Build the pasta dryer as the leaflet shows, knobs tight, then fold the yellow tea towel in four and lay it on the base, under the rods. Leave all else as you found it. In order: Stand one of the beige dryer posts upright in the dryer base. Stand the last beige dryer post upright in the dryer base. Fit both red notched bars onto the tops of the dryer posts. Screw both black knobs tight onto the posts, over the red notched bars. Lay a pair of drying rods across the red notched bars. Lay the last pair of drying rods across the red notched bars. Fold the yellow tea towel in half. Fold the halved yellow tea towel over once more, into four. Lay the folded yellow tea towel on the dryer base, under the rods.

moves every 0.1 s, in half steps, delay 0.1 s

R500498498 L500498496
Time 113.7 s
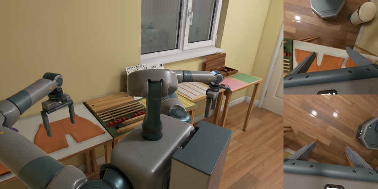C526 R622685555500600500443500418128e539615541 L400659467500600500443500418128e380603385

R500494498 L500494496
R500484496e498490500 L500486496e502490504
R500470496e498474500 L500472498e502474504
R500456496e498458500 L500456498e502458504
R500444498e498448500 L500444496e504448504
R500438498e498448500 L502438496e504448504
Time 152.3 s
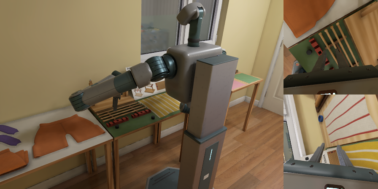C526 R594670689486564575499576435051e590688583 L455691573488598513474484595037e422629490

R366512444484474515500e509504484 L556532459487460481500
R371514435484474513496e511506483 L542540470487462484500
R376516426482474509500e518506489 L524540481489468488500
R381518420482476506500e513506488 L513536490491476492500
R409514434485480503500 L507524495494486495500
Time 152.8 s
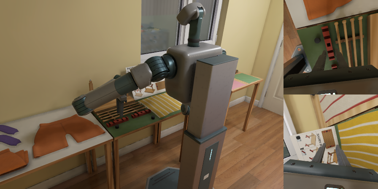C526 R568673678468569564504569428042e592690579 L465698566497600503449496586037e425636491

R448508459 L504512498
L503502500498498499500
R498500496
L503498500
hold
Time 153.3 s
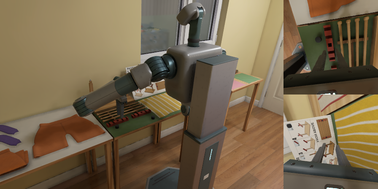C526 R556674669462573557509564424042e592690577 L465701566500600500444500583037e426638491

hold
hold
R506498500
hold
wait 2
R498500493500500500497
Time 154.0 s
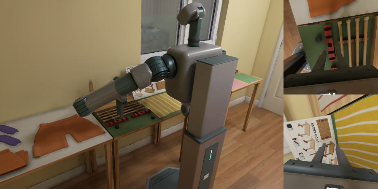C526 R556674669462573557510564424042e593690578 L465701566500600500444500583037e426638491

R470506464494494498500e514502499
R438514431488488495500e508502491
R420518403482484493500e512504495
R421520396482484493500e499502492
R447514423487488494500e521504515
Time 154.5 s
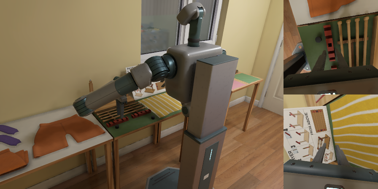C526 R548676660461577551515560421039e594690576 L465701566500600500444500583037e426637491

R474508460e544506540
Re569504564
Re577500576
Re577494579
Re576490580
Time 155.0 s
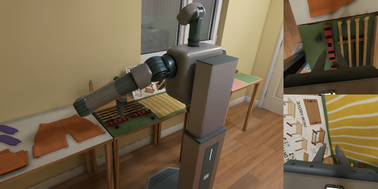C526 R541678650461581545521555419039e604691584 L465701566500600500444500583037e426638491

Re573484581
Re570478581
Re568474581
Re565468581
Re561464583
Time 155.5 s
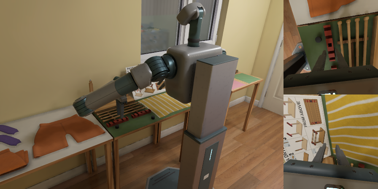C526 R541678650461581545521555419039e619688601 L465701566500600500444500583037e426638491

Re558458583
Re553454582
Re549450581
Re545446580
Re542442577
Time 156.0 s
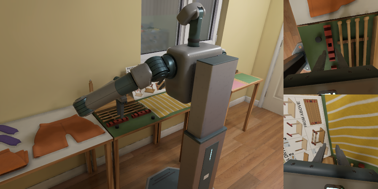C526 R541678650461581545521555419039e631679618 L465701566500600500444500583037e426638491

Re537438576
Re534434574
Re530432573
Re525430569
Re520430567
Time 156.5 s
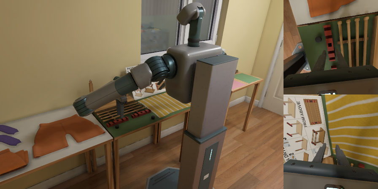C526 R541678650461580545520555419039e639666634 L465701566500600500444500583037e426637491

Re515428563
R503498497e512428560
Re509428557
Re504428554
Re503428549
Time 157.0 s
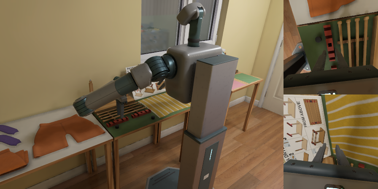C526 R541678650461580545520555419039e643651648 L465701566500600500444500583037e426638491

Re500426547
Re497426544
Re493428542
Re490428539
Re489428538
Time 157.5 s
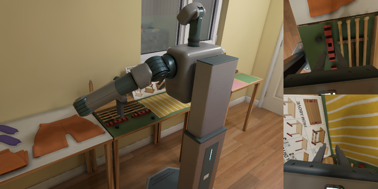C526 R541678650461580545520555419039e642636658 L465701566500600500444500583037e426637491

Re486428535
Re483428533
Re480428530
R499500492498498499497e472434526
R482508456492494494497e439462522
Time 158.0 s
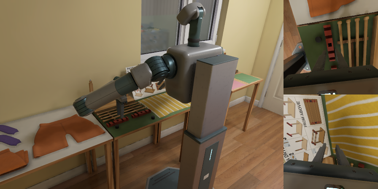C526 R541678650460580544521555419038e639621665 L465701566500600500444500583037e426637491

R465516415488490487500e399496514
R455520380483488483500e366520504
R454522369483488480500
R444524374481488479500
R432526385481488476500
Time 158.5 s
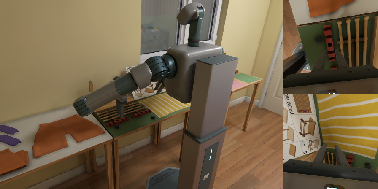C526 R533682631466588534531544416036e619619668 L465701566500600500444500583037e426637491

R419526394480488475500
R414526398478488473500
R411526398478486473500
R411526398477486475500
R411526398477486475500e373510439
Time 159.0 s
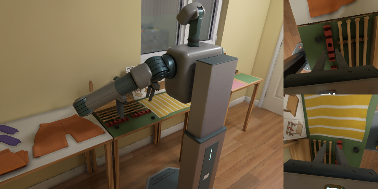C526 R515688608482597517546524414036e587625661 L465701566500600500444500583037e426638491

R414528401477488475500
R422532413480488478500
R436538427483490483500
R461542454491494489500
R481540476495496496500
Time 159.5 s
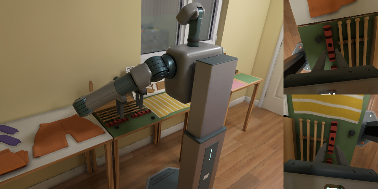C526 R498696589499600501556502417036e562628647 L465701566500600500444500583037e426637491

R496528492
R500514497499500502500
hold
hold
R503498500
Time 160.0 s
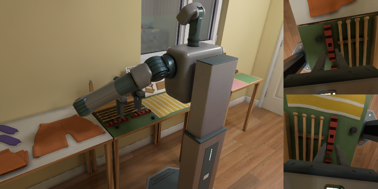C526 R496701587500600500556500417036e560631643 L465701566500600500444500583037e426638491

hold
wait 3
R503496500
hold
hold
hold
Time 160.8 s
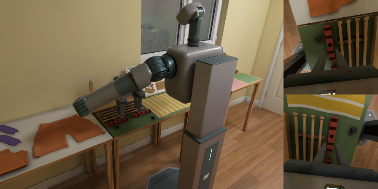C526 R496700587500600500556500417036e560631643 L465701566500600500444500583037e426637491

R502516501 L503514500
R500534500 L502530501
R500550500500498500500 L502544501
R500552500 L504548501502500501500
R500546500 L503544500
R503536500 L503534500
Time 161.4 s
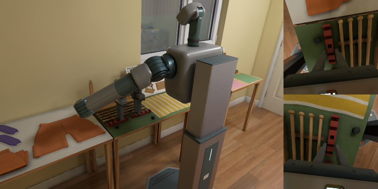C526 R496707588500600500557500418036e561635642 L465708566500600500444500583037e428640490

R503522500 L503520500
hold
L503500500
hold
R501498498500500500464 L501498498500500500463
